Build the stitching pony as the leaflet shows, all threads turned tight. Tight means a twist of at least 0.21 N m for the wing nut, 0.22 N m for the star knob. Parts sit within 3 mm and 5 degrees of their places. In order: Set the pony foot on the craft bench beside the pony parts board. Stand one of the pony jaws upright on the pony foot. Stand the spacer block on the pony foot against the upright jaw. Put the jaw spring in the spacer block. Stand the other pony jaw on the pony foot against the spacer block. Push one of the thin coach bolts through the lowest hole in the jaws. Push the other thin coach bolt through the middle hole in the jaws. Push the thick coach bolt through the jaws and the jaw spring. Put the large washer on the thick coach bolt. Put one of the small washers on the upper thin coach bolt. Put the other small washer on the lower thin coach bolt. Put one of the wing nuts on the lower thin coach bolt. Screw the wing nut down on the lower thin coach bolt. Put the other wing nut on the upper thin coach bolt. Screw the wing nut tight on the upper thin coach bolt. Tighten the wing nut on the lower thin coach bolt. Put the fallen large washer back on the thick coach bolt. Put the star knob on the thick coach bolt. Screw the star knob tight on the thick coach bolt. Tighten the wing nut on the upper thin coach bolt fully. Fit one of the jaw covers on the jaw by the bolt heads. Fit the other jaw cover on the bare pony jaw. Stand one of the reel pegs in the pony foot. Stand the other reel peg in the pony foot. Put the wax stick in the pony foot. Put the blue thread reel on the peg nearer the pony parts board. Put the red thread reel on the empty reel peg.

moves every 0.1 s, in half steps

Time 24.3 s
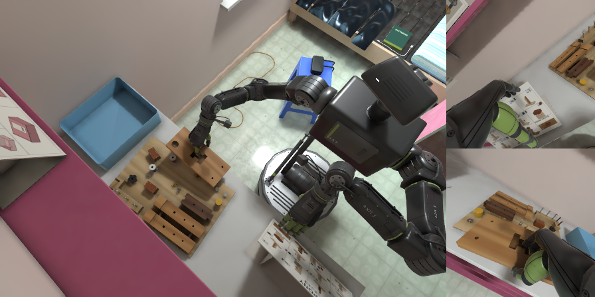C569 R482793365513598484437496423024t513523624i514578625m506545563r490543556l478542551e546777432 L559726285500600501567499574096t515512623i521394624m504394625r487393622l472396602e634690252

R518546560500486487500
R515536540501488489500
R510518519
hold
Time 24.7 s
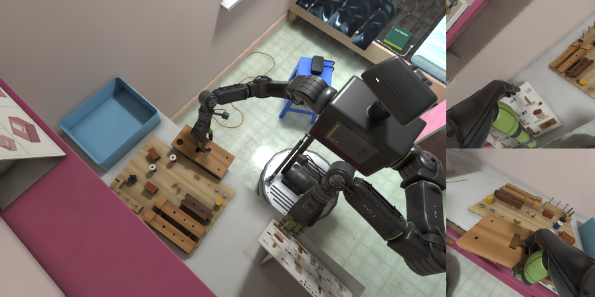C569 R485802374522597486443501418024t513523624i514578625m506545563r490543556l478542551e550777435 L559726285500600501567499574096t515512623i521394624m504394625r487393622l472396602e634690252

hold
R502494501
R502496501498500499500
R502506501493500496500
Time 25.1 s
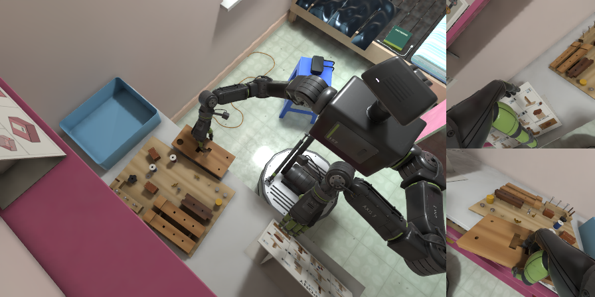C569 R485802374522596486443501418024t513523624i514578625m506545563r490543556l478542551e550777435 L559726285500600501567499574096t515512623i521394624m504394625r487393622l472396602e634690252

R500518500488502493500
R499524502489502492500
R499524502490502493500
R500522500493500496500
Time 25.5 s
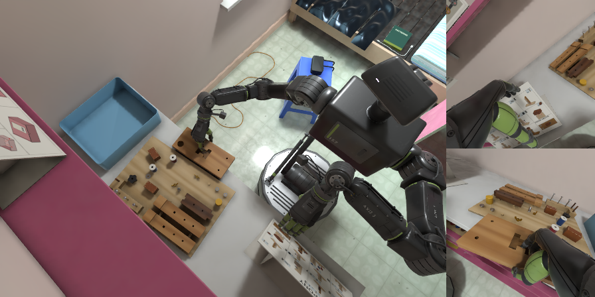C569 R485808374528594479442499419024t513523624i514578625m506545563r490543556l478542551e551779433 L559726285500600501567499574096t515512623i521394624m504394625r487393622l472396602e634690252

R499518497496500500500
R497508494
R493498487
R492498485
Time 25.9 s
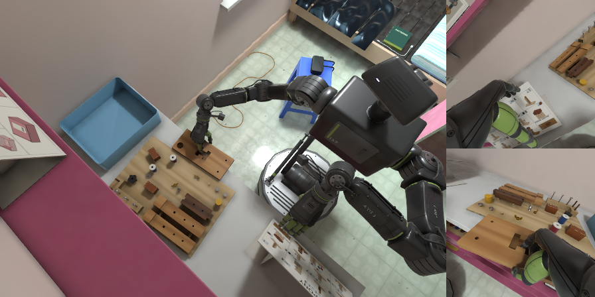C569 R484810373528593477442498419024t513522624i514578625m506545563r490543556l478542551e551780431 L559726285500600501567500574096t515512623i521394624m504394625r487393622l472396602e634690252

R491498484t505538486
R490498481t505540485i506464487
R489498478
R489496478
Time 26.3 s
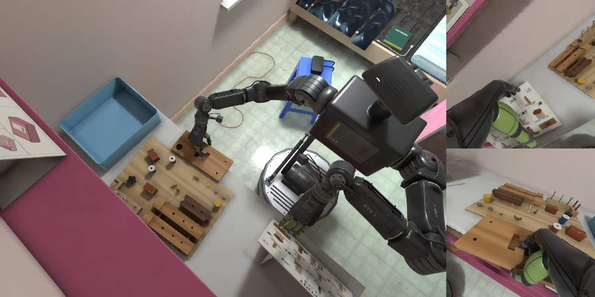C569 R482811370529593478442498419026t515519625i517574625m506545563r490543556l478542551e548780429 L559726286500600501567500574096t515512623i521394624m504394625r487393622l472396602e634690252

R490496481
R493496487
hold
hold
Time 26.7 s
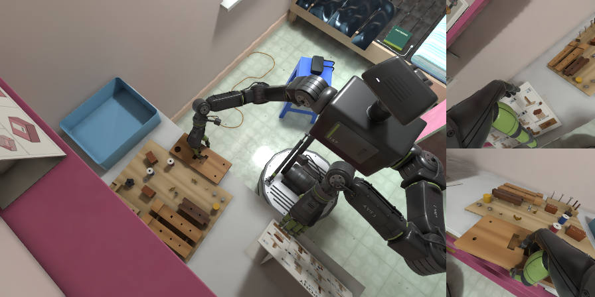C569 R480811368529593478442499419026t516519625i518574625m506545563r490543556l478542551e546780428 L559726285500600501567499574096t515512623i521394624m504394625r487393622l472396602e634690252

hold
hold
hold
hold
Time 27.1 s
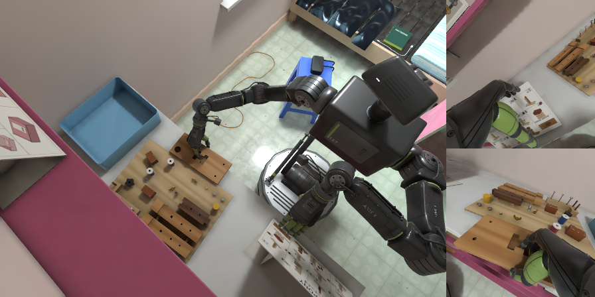C569 R480811368529593478442498419026t516519625i518574625m506545563r490543556l478542551e546780428 L559726285500600501567499574096t515512623i521394624m504394625r487393622l472396602e634690252

hold
Rt503542485
hold
hold
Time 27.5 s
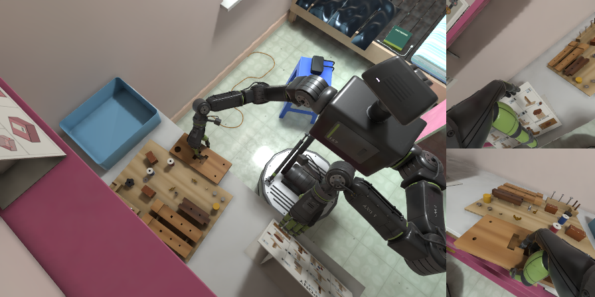C569 R480811368529593478442498419026t516519625i518574625m506545563r490543556l478542551e546780428 L559726285500600501567499574096t515512623i521394624m504394625r487393622l472396602e634690252

hold
hold
hold
R502498496t503532491i501473492
Rt501511498i500491498
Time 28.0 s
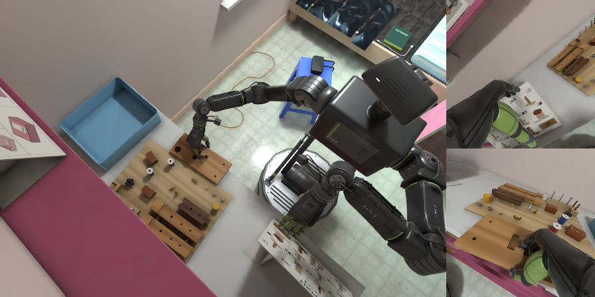C569 R480811368528593478442498419026t516518625i517574625m506545563r490543556l478542551e546780428 L559726285500600501567499574096t515512623i521394624m504394625r487393622l472396602e634690252

R501498498500500500500t500499500i500501500
Rt500497500i501503500
Rt500496500i501505500
Rt499492499i499510500m500499505r500498504l500499504
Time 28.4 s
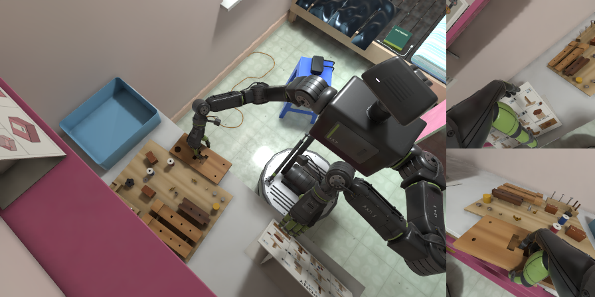C569 R480811367529593478442498419034t516513625i518578625m506545563r490543556l478541551e546780428 L559726285500600501567499574096t515512623i521394624m504394625r487393622l472396602e634690252

Ri498505500m500498507r500499504l500499503
Rt499497500m500498508r500498507l501498506
Rt499501500m500500506l500500503
R503498499t500503500i499499500m500501504r500500504l500500503
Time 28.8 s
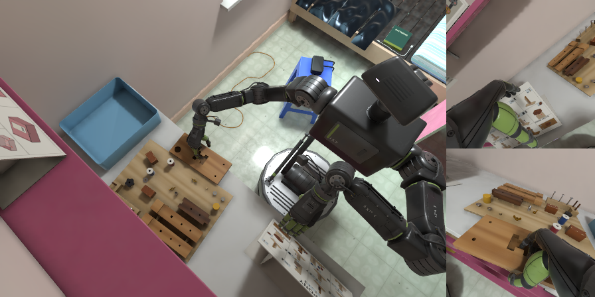C569 R480811368529593478442498419039t515509624i516583625m506543572r490540563l478540557e546780428 L559726285500600501567499574096t515512623i521394624m504394625r487393622l472396602e634690252

R503494499r500500502l500500502
R503480499r500500502
R502462501m500500501
R504448502r500500501l501500501
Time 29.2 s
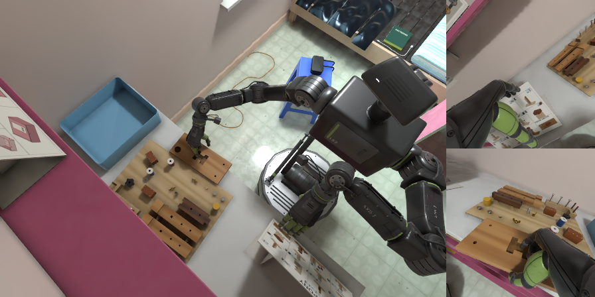C569 R480806368529593478442498419037t515511624i515582625m506544574r490541565l478540558e545779428 L559726285500600501567499574096t515512623i521394624m504394625r487393622l472396602e634690252

R504442502
R502448501
R503458499l500499501
R503476499
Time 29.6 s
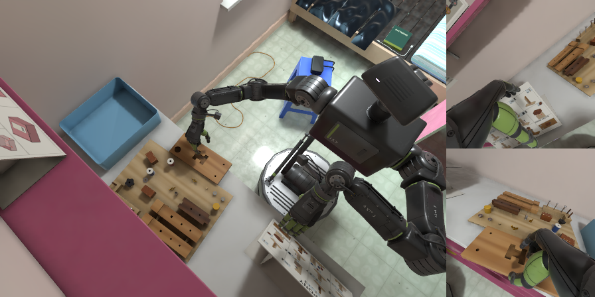C569 R480796368528593478442498419037t515511624i515582625m506544574r490541566l479539559e543776430 L559726285500600501567499574096t515512623i521394624m504394625r487393622l472396602e634690252

hold
hold
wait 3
R503500499
hold
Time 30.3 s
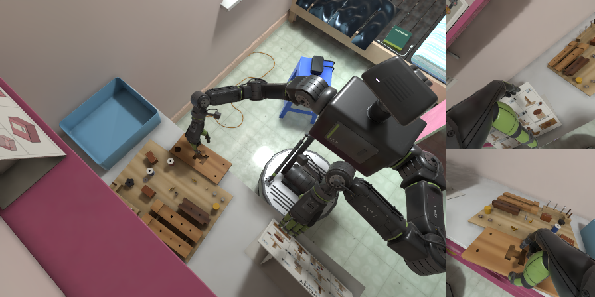C569 R480796367529593478442498419037t515511624i515582625m506544574r490541566l479539560e542776430 L559726285500600501567499574096t515512623i521394624m504394625r487393622l472396602e634690252

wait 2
Ri500501500
Rt500495501i502507501m500501511
Rt500486501i505512501m499514535
Rt500480499i507519499m499537547
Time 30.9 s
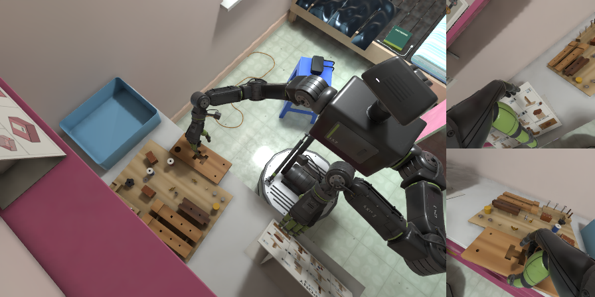C569 R480796367529593478442498419053t515502625i518591627m505548598r490541566l479539560e542776430 L559726285500600501567499574096t515512623i521394624m504394625r487393622l472396602e634690252

Rt500482498i506514499m500558538
Ri504510498m501544517
Ri502505499m501527502
Rm501512499
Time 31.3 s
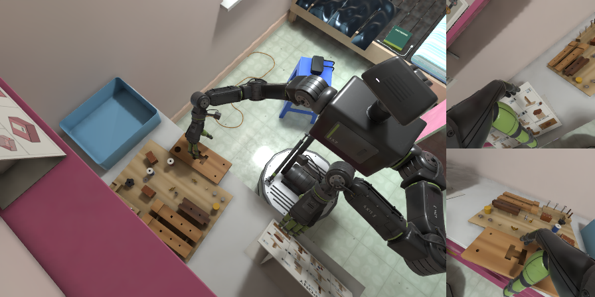C569 R480796367529593478442498419096t515488623i523603625m506601625r490541566l479539560e542776430 L559726285500600501567499574096t515512623i521394624m504394625r487393622l472396602e634690252

hold
R493488492503504499500t500511501i500488500m500488500
R477470479508510498500t500512501i500488501m500488500
R466460459515518494500t500515501i500488500m500488500
